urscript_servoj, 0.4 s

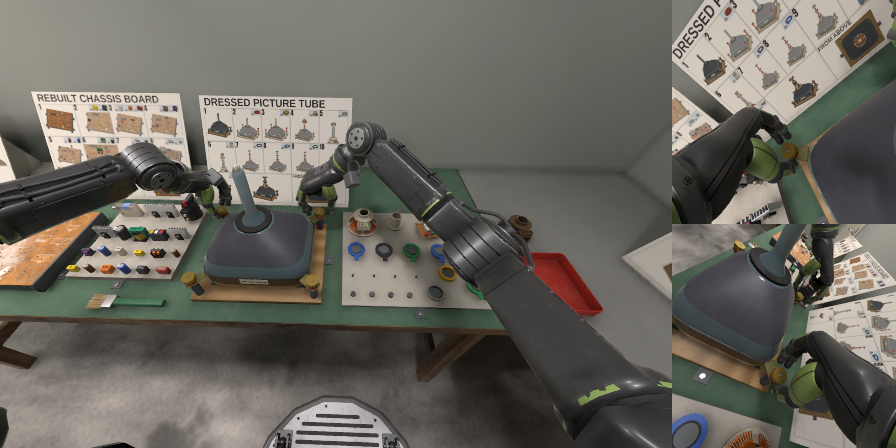R joints 69 2 -52 55 76 -77 -45, 567 64 73, 0 0 -100, 9 100 0, 32, tips 15 23 124, 23 70 125, 6 70 126, -10 40 66, -22 39 60. L joints 90 61 -98 96 66 -51 39, 567 318 73, 0 0 -100, -100 9 0, 32, tips 15 -23 125, 24 -70 126, 6 -71 126, -10 -40 66, -22 -39 59. Torso joints 302. Base. Head 2 47. Camera 103 5 523, 68 2 -73, 3 -100 0
servoj([1.1964, 0.0396, -0.9050, 0.9596, 1.3222, -1.3512, -0.7781]) # right
rq_move(169) # right
set_thumb([0.015, 0.023, 0.124]) # right
set_index([0.023, 0.070, 0.125]) # right
set_middle([0.006, 0.070, 0.126]) # right
set_ring([-0.010, 0.040, 0.066]) # right
set_little([-0.022, 0.039, 0.060]) # right
servoj([1.5708, 1.0668, -1.7062, 1.6678, 1.1601, -0.8904, 0.6720]) # left
rq_move(169) # left
set_thumb([0.015, -0.023, 0.125]) # left
set_index([0.024, -0.070, 0.126]) # left
set_middle([0.006, -0.071, 0.126]) # left
set_ring([-0.010, -0.040, 0.066]) # left
set_little([-0.022, -0.039, 0.059]) # left
set_torso([0.302])
set_base([0.000, 0.000, 0.0000])
set_head([0.0306, 0.8211])

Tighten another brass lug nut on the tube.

servoj([1.1968, 0.0391, -0.9049, 0.9585, 1.3224, -1.3513, -0.7786]) # right
set_middle([0.006, 0.071, 0.126]) # right
servoj([1.5673, 1.0616, -1.7064, 1.6638, 1.1573, -0.8880, 0.6746]) # left
rq_move(204) # left
set_thumb([0.015, -0.026, 0.124]) # left
set_index([0.024, -0.058, 0.126]) # left
set_middle([0.006, -0.060, 0.126]) # left
set_little([-0.021, -0.039, 0.059]) # left
set_base([0.000, 0.000, -0.0004])
